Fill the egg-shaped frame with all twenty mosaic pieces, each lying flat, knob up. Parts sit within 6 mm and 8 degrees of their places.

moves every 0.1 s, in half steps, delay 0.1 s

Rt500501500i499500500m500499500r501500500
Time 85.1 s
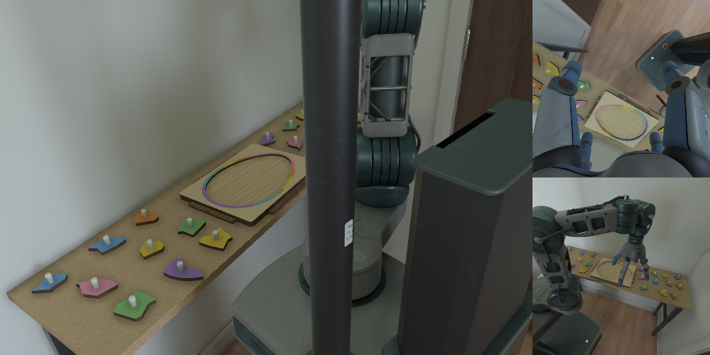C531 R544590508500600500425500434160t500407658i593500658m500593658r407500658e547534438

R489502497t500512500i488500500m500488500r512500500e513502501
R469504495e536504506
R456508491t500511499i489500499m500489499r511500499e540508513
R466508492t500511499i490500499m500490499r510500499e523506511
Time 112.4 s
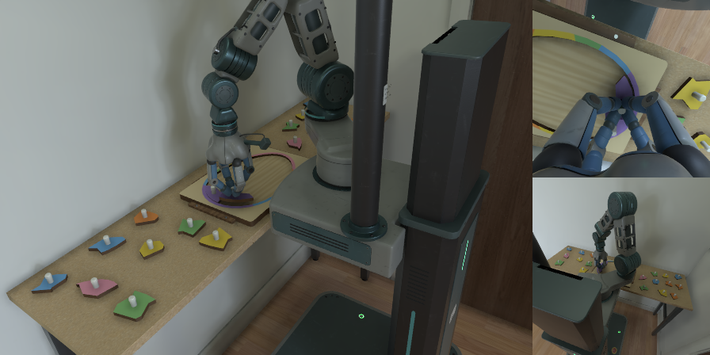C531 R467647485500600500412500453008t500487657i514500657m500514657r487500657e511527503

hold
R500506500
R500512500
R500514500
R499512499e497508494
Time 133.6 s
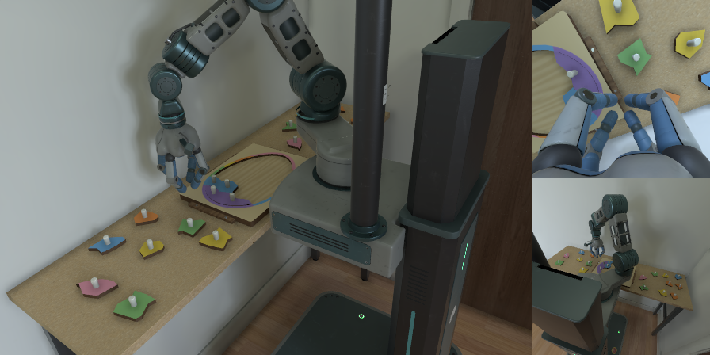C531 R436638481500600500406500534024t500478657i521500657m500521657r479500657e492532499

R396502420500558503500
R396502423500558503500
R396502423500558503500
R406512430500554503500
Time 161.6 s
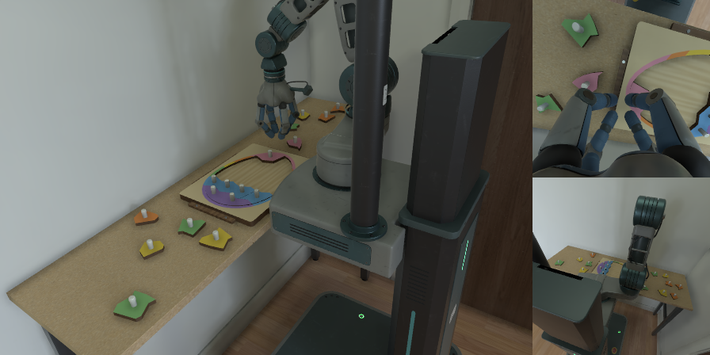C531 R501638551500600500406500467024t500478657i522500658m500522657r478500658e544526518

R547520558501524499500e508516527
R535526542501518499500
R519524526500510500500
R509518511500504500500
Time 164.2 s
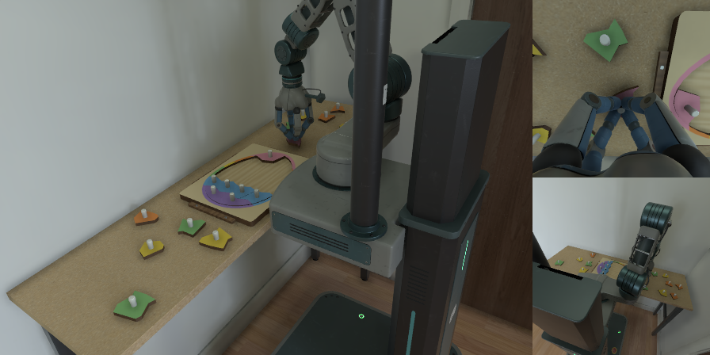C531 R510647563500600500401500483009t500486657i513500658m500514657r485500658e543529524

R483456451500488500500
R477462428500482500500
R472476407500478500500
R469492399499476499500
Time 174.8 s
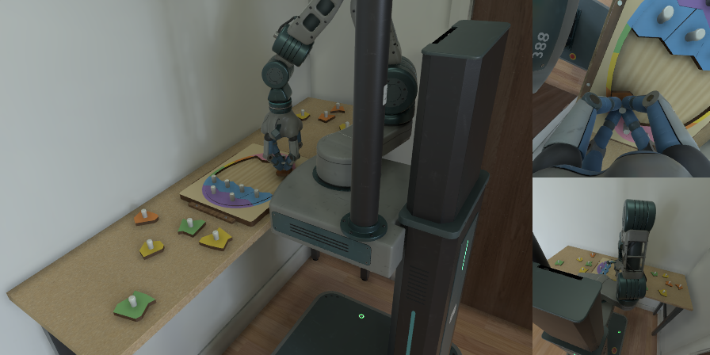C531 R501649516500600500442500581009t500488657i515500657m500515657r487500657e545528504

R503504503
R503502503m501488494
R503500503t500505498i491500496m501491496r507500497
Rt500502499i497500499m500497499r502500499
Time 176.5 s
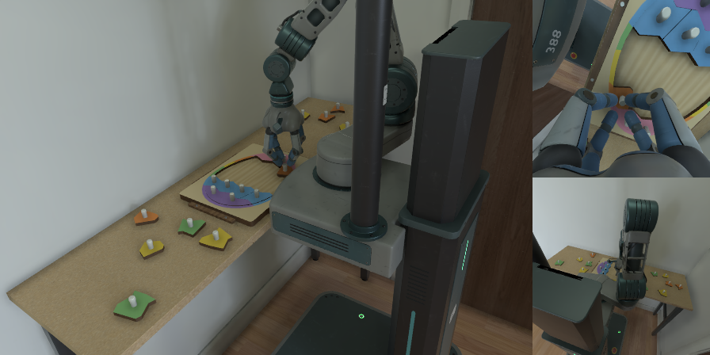C531 R502643518500600500442499581024t500479657i521500657m500522657r479500657e550526504

R534478574
R545488595
R549496608500502500500
R552500611
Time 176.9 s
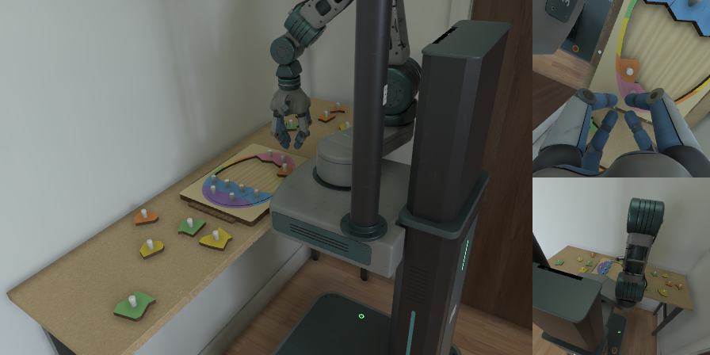C531 R510638535500600500442500581024t500479657i521500657m500522657r479500657e555526506

R553500612501502499500
R553502612501502499500
R551502612
R551500612e501524554
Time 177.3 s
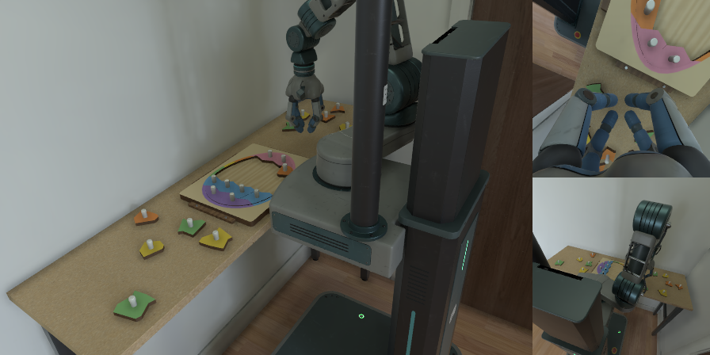C531 R521638559500600499443501582024t500479657i521500657m500522657r479500657e555528516

R551500612501502499500
R553500612
R551502612503502500500
R551500612
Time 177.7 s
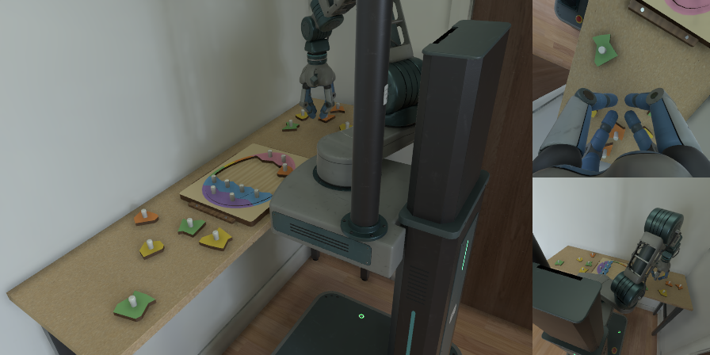C531 R533638583500600499443501582024t500479657i521500657m500522657r479500657e556534530

R552500611
R551500612501502499500e507546571
R549504611
R546512599
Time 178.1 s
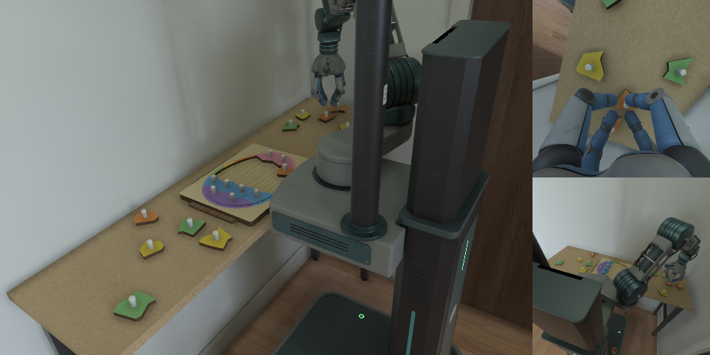C531 R544638607500600499444501583024t500479657i521500657m500522657r479500657e557544546

R537520585503502500500
R525526560
R515524536
R506518517
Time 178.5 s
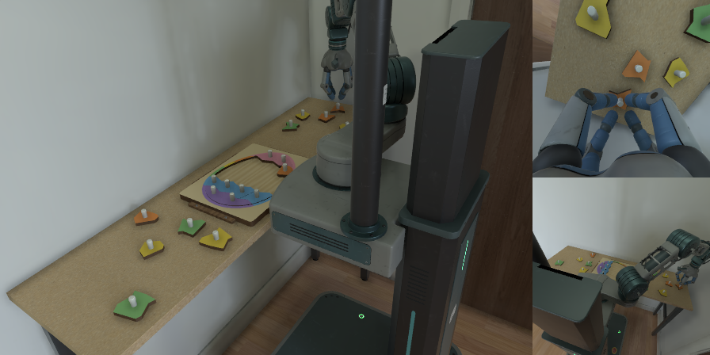C531 R552643623500600499445500584024t500479657i521500657m500522657r479500657e558553557

R500512506
hold
hold
hold
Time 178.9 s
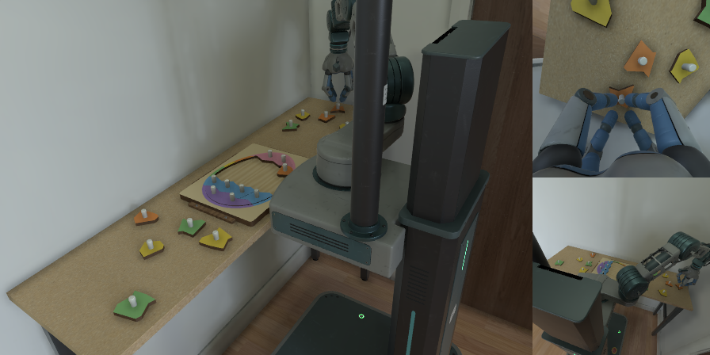C531 R552645624500600500445500584024t500479657i521500657m500522657r479500657e558553557

R499514501
R499528501
R499532501
R500524500t500504500i496500500m500495500r505500500
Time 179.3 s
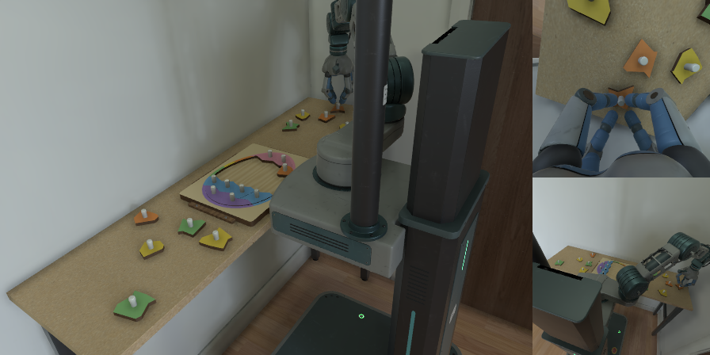C531 R552648625500600500445500584024t500479657i521500657m500522657r479500657e557555558

R500514500
R500508500t500504500i496500500r505500500
R500504500t500504500i496500500m500495500r505500500
Rt500504500i496500500m500495500r505500500
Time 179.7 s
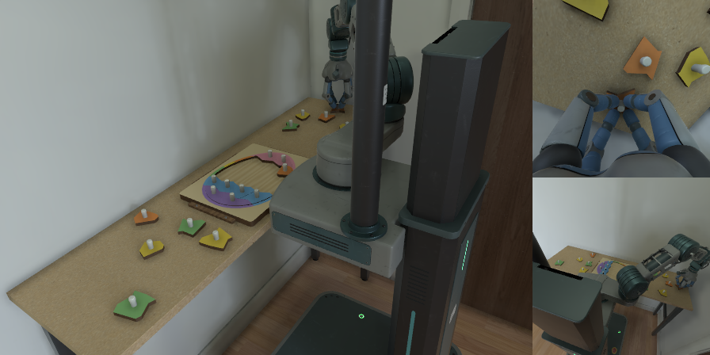C531 R552651625500600500445500584015t500483657i518500657m500517657r483500658e557556559

Rt500505500i496500500m500495500r505500500
Rt500501499i498500499m500498499r502500499
Rt500503498i494500497m500494496r507500496
Rt500506496i489500494m500489493r511500493
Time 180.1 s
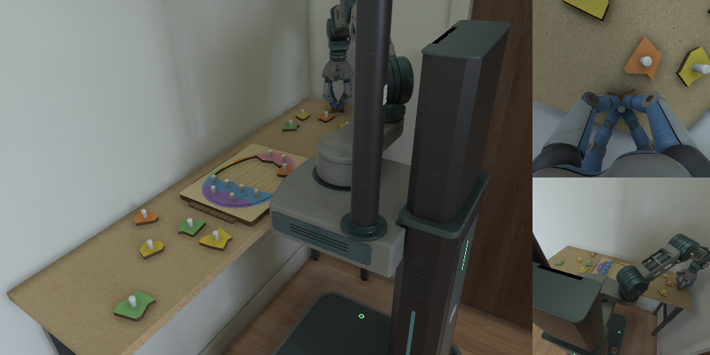C531 R552651625500600500445500584011t500485657i516500657m500515658r486500658e557556559

R500498500t500508496i488500494m500488493r512500493
R500484500m500489494
R499468499
R493458487
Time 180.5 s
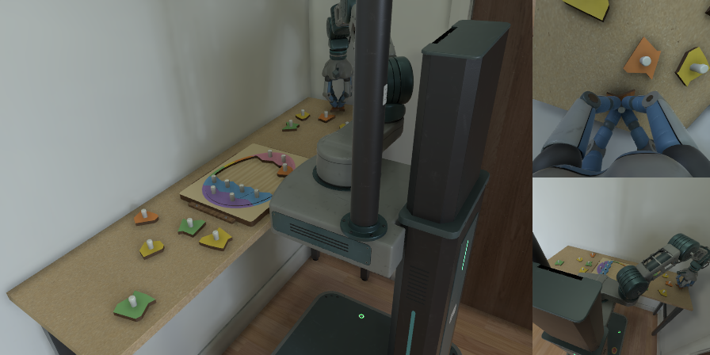C531 R552648625500600500445500584009t500486657i515500657m500514657r487500657e557555558

R485454475500502500500e501472470
R472456451500506500500e499462455
R459462427500508500500
R446474409500510500500
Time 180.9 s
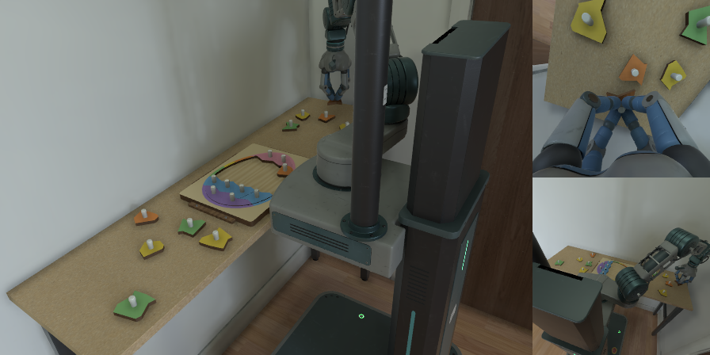C531 R546639615500600501448499586009t500486657i515500657m500514657r487500657e557546549

R440488398497510500500
R438496394497512500500
R437500393499512501500
R437500393499512501500
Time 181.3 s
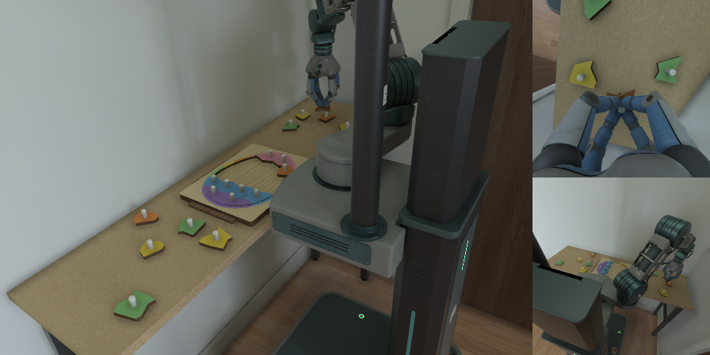C531 R533638593500600501456499590009t500486657i515500657m500514657r487500657e554536534

R437500393497510500500e492476439
R437500393497510500500
R438500391499512501500
R437500393499512501500
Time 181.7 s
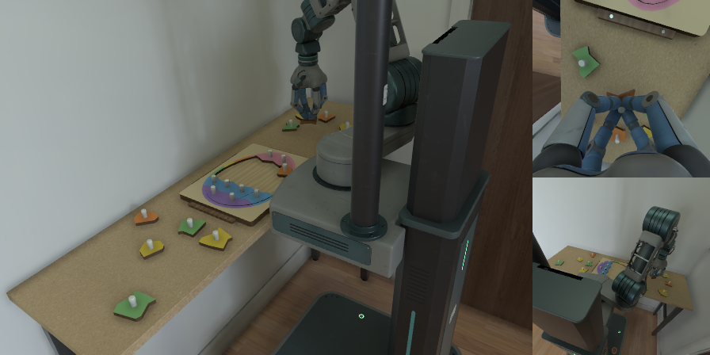C531 R520638570500600501463499593009t500486657i515500657m500514657r487500657e552530521

R435500394497512500500
R435498394497510500500
R437500393497510500500
R438500394500512500500
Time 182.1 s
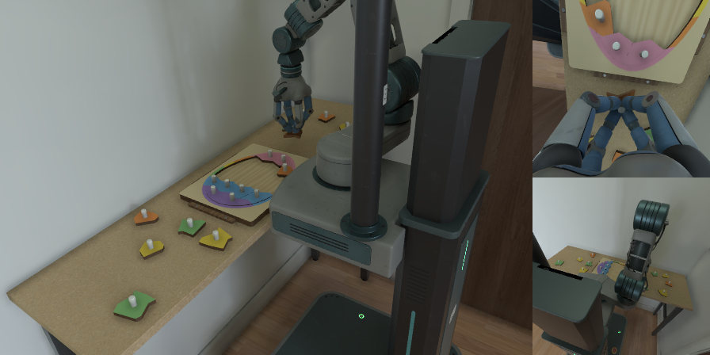C531 R506638547500600500471500596009t500486657i515500657m500514657r487500657e550527512

R438500397500512500500e485498475
R443506404499510501500e480502481
R453514416497508500500e473504488
R465524441497506500500
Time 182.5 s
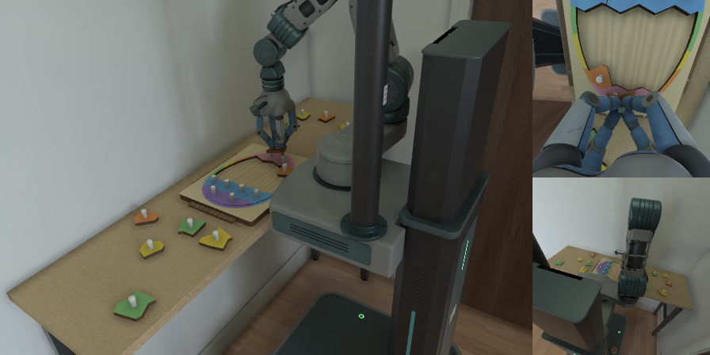C531 R495639526501600501478499598009t500486657i515500657m500514657r487500657e545527508

R478530465499504501500
R491528483
R498520496
R500514500
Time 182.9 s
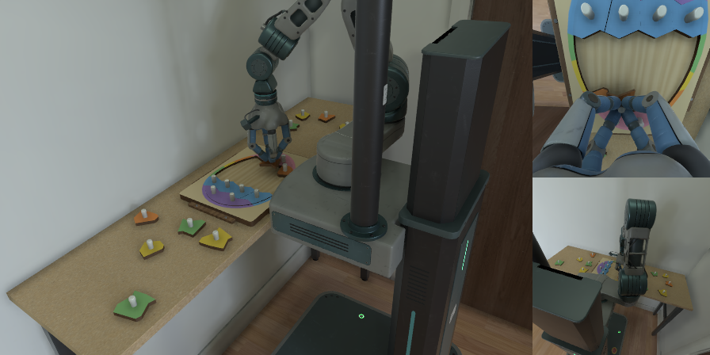C531 R492644521500600501480500598009t500486657i515500657m500514657r487500657e541528508

R501508501
hold
R499500501
hold
Ri488500494m501490495r510500495
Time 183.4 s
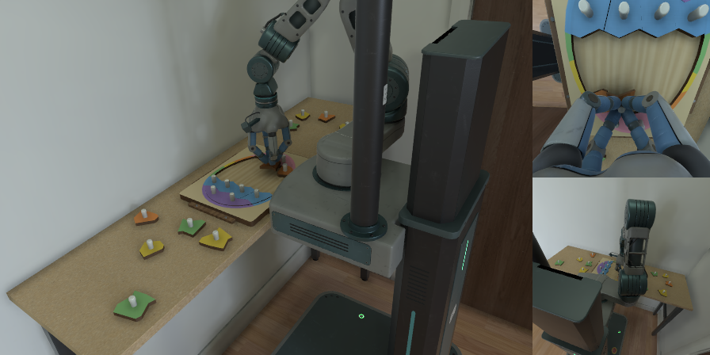C531 R492646522500600500480500598009t500486657i515500657m500514657r487500657e539528509

R500500500
R500504500500502500500
R500506500500504500500
R500508500
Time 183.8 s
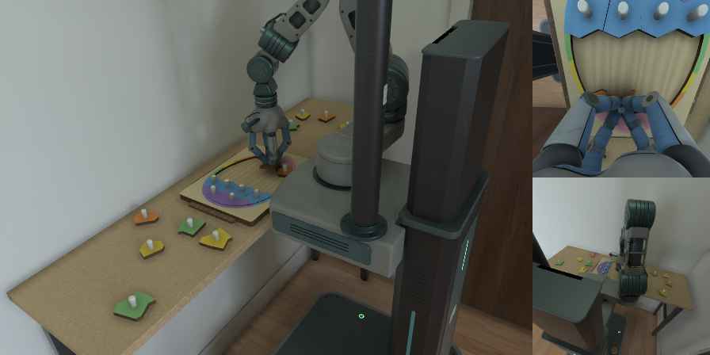C531 R491646522500600500481500598009t500486657i515500657m500514657r487500657e539529509

R500508500
R500510500
R500510500
R501508501
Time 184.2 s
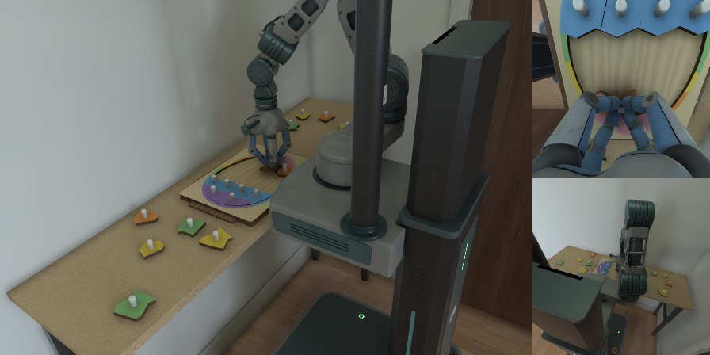C531 R491648522500600500482500598009t500486657i515500657m500514657r487500657e537529509

R504504501
R506502503
R506502503t500505497i491500495m501492496r508500496
Rt500502500i497500499m500497499r503500499
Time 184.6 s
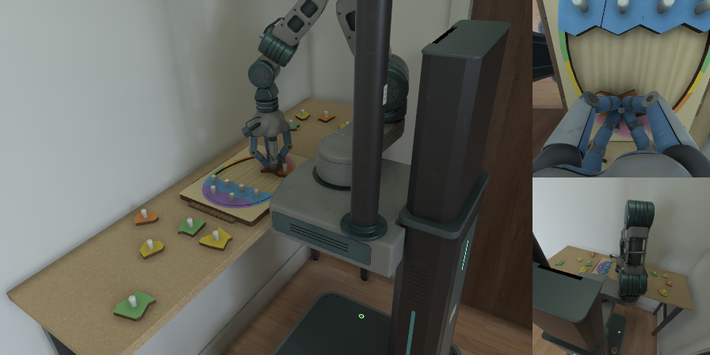C531 R492649522500600500482500598009t500486657i515500657m500514657r487500657e537529509

Rt500499500i501500500m500501500r499500500
Rt500497500i503500500m500503500r497500500
Rt500495500i505500500m500505500r495500500
Rt500494500i506500500m500506500r493500500
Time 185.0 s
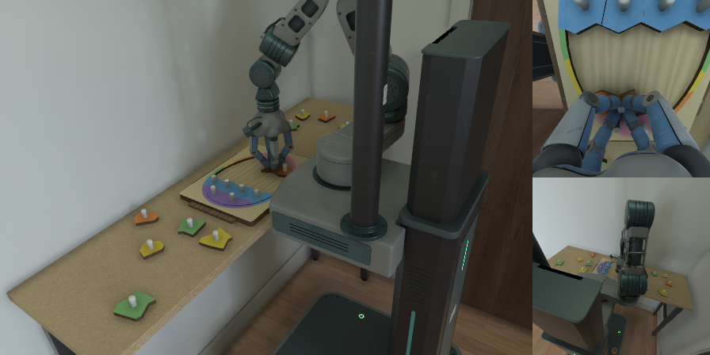C531 R493650522500600500482500598014t500483657i517500657m500516657r484500657e537529509

Rt500496500i504500500r495500500
hold
hold
hold
R500480500
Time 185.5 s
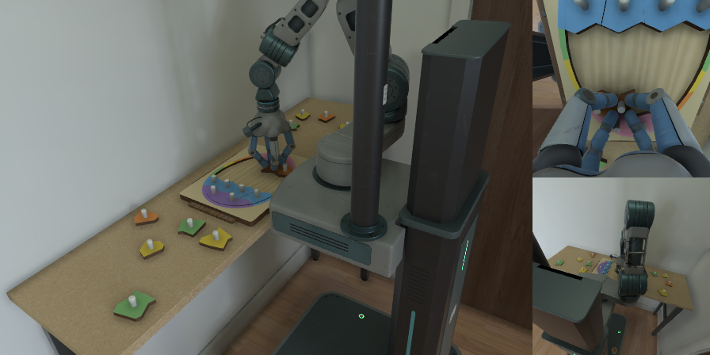C531 R493650522500600500482500598024t500479657i522500657m500521657r479500657e537529509

R501462501
R507456513
R513462527
R528470552
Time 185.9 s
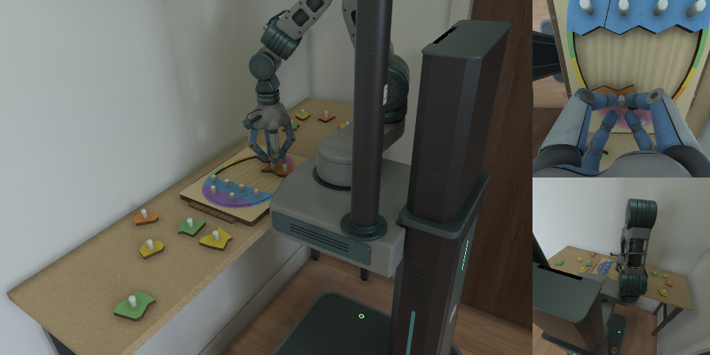C531 R494642524500600500482500598024t500479657i522500657m500521657r479500657e544527508

R543478577
R553488598500498500500
R559496609
R562500615501498499500
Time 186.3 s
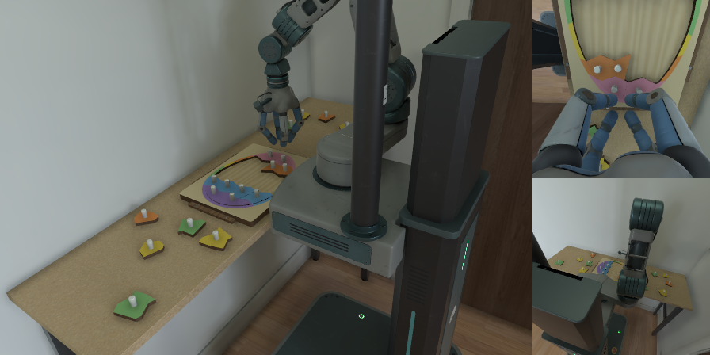C531 R503638541500600500481500598024t500479657i522500657m500521657r479500657e549527512

R562500615501498499500
R562500615501498499500e508522544
R562500615501498499500
R563500613500498500500
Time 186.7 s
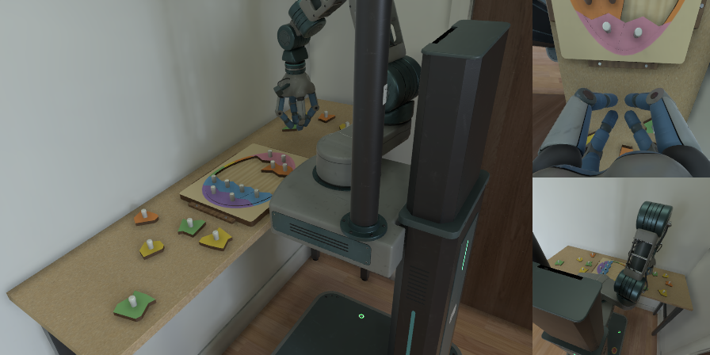C531 R516638566500600500479500598024t500479657i522500657m500521657r479500657e551531521

R562502615
R562502615503498500500
R561502613503496500500
R555510602
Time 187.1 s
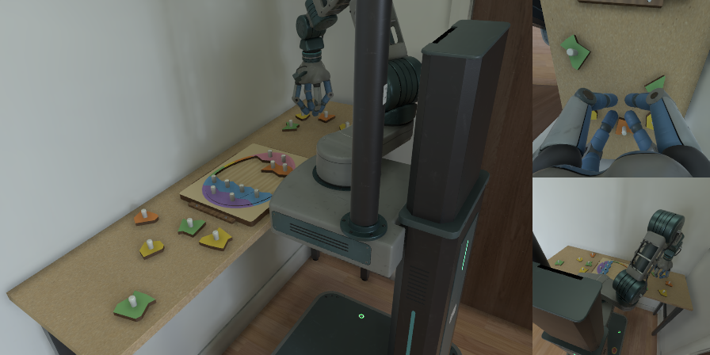C531 R530638590500600499478501597024t500479657i522500657m500521657r479500657e553536536

R546522588
R533526561
R516524538e503528528
R506518517
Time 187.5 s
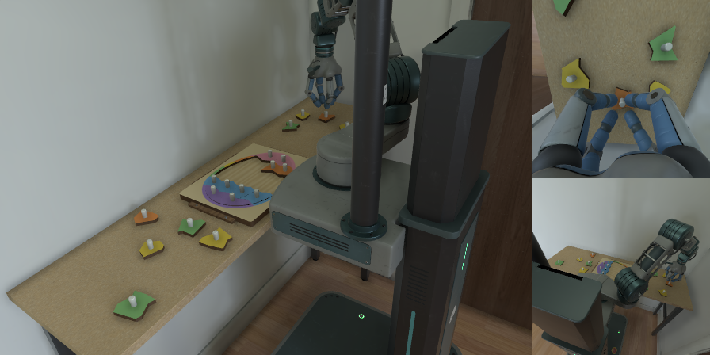C531 R539643607500600499477501597024t500479657i522500657m500521657r479500657e554544546

R502512504
hold
hold
hold
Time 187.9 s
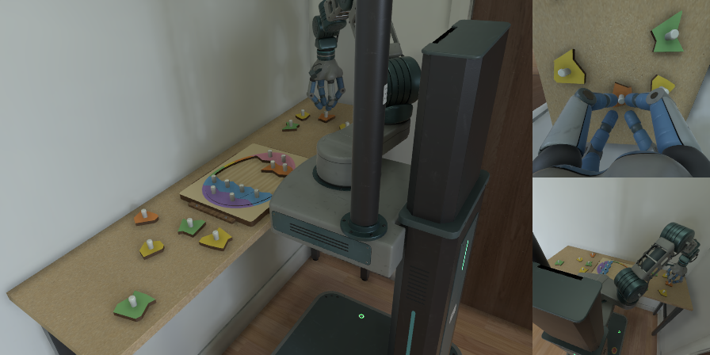C531 R540645608500600500477500597024t500479657i522500657m500521657r479500657e554545547

hold
R497514500
R497528500
R497530500
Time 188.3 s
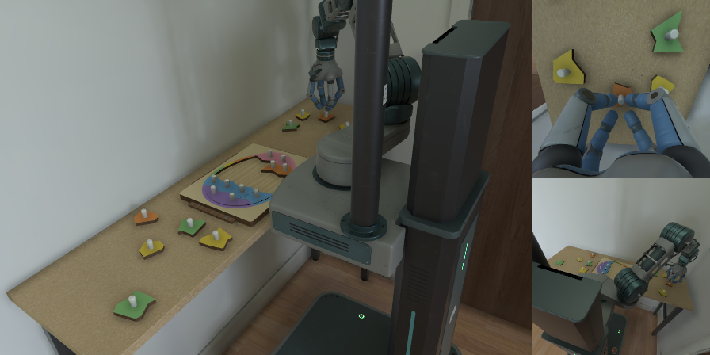C531 R539647608500600500477500597024t500479657i522500657m500521657r479500657e554546548

R500524500t500504500i496500500m500496500r505500500
R501516499
R500508500t500504500i496500500m500495500r505500500
Rt500504500i496500500m500495500r505500500
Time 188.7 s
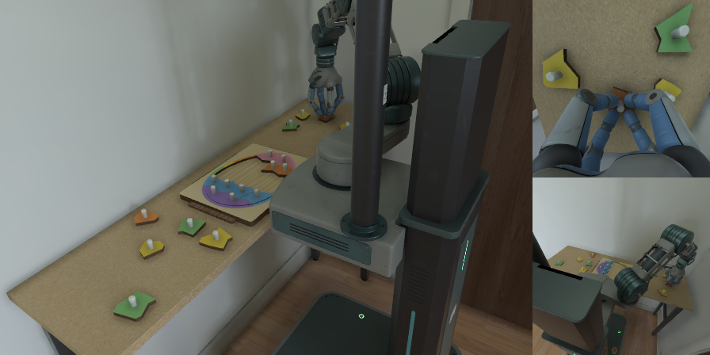C531 R539651608500600500477500597019t500481657i519500657m500519657r482500658e553547549

Rt500504500i496500500m500495500r505500500
Rt500504500i496500500m500495500r505500500
Rt500501500i498500499m500498499r502500499
R500502500t500503498i494500497m500494497r507500496
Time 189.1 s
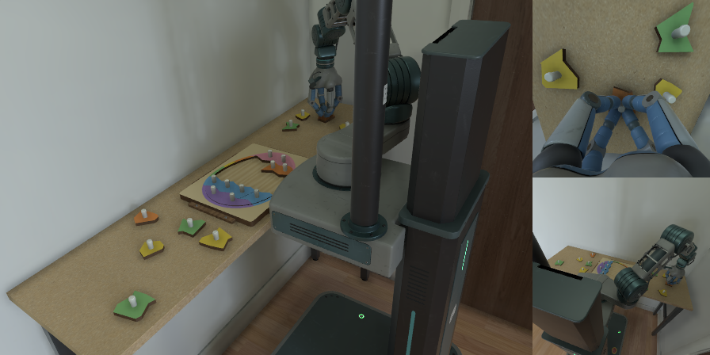C531 R539651608500600500477500597011t500485658i516500658m500515658r486500658e553547549

Rt500506496i489500494m500489494r511500493
Rt500507496i488500494m500488493r512500493
hold
R500492500m500489494
R501476499
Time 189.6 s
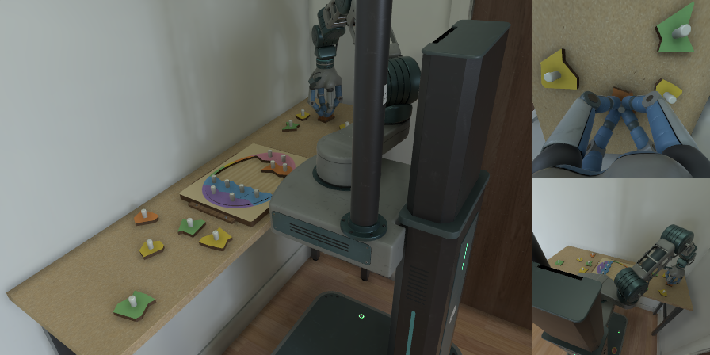C531 R539651608500600500477500597009t500486657i515500657m500514657r487500657e553547549

R496462493
R488454483
R474454464
R459458442
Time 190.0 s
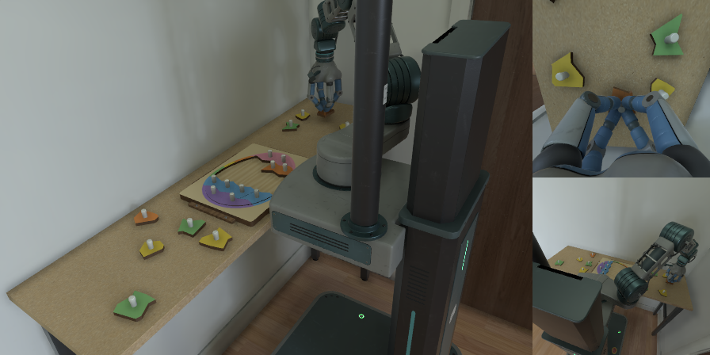C531 R537643605500600500477500597009t500486657i515500657m500514657r487500657e553541544

R444468419
R433484403500502500500e487468435
R425494396e484474438
R425498393e483478445
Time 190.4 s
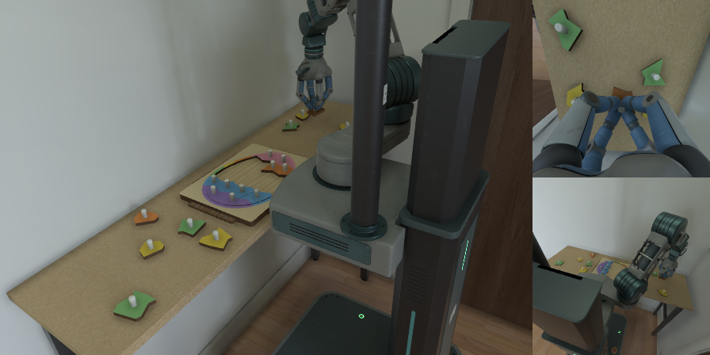C531 R525638587500600501478499597009t500486657i515500657m500514657r487500657e550534530

R425500393497502500500e480476451
R427500394e481480457
R424500394e486486456
R425498393499502501500
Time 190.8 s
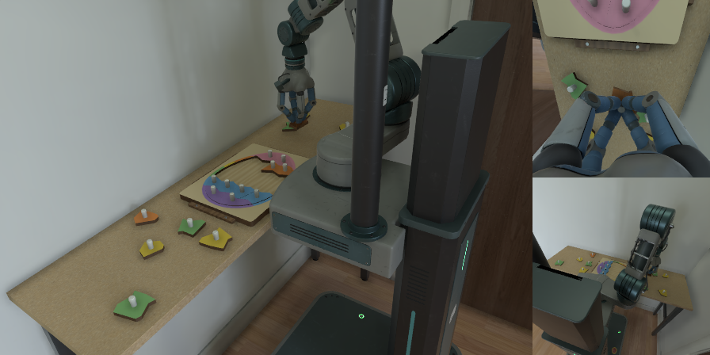C531 R511638568500600501479499598009t500486657i515500657m500514657r487500657e547530522

R428500393
R425500396499502499500
R430504400499502499500
R437510409
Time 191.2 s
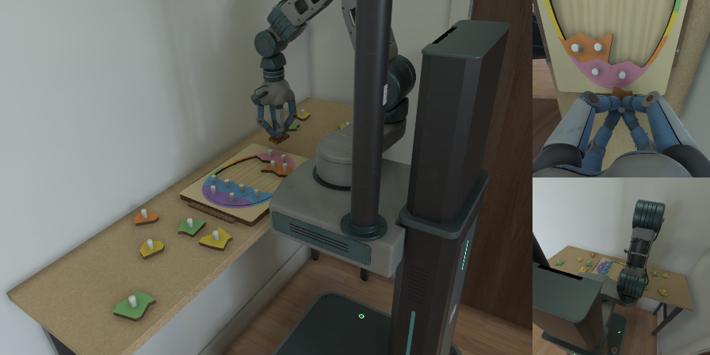C531 R493638542501600501480499598009t500486657i515500657m500514657r487500657e541528514

R452518429
R468526453
R482530475
R494526492
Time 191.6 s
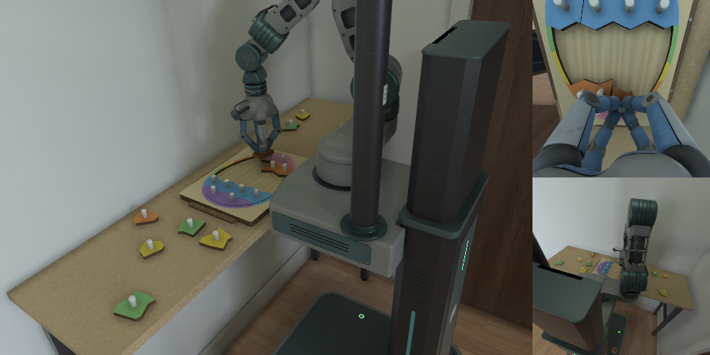C531 R484642529501600501481500598009t500486657i515500657m500514657r487500657e534529513

R499518499
R501510501
hold
hold
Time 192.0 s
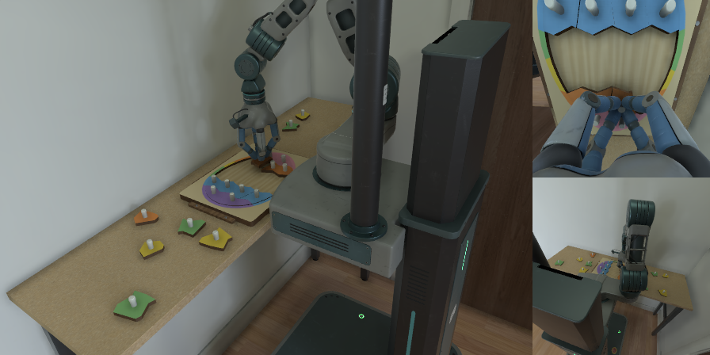C531 R484646528501600500481500598009t500486657i515500657m500514657r487500657e532530513

R500500500
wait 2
R500506500500502500500
R500512500e496508499
R500514500500502500500
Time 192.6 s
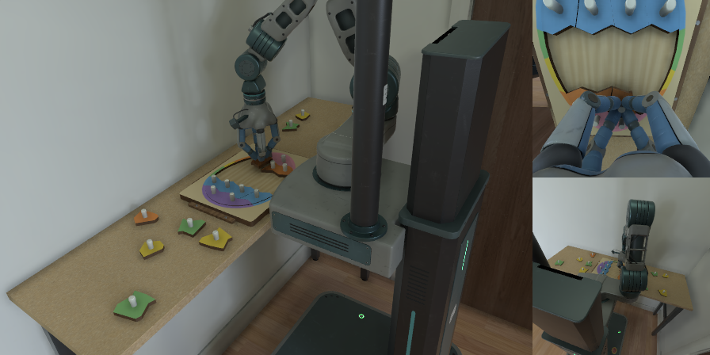C531 R484647528500600500481500598009t500486657i515500657m500514657r487500657e532531513

R500510500
R501508501
R506504503
R509502503
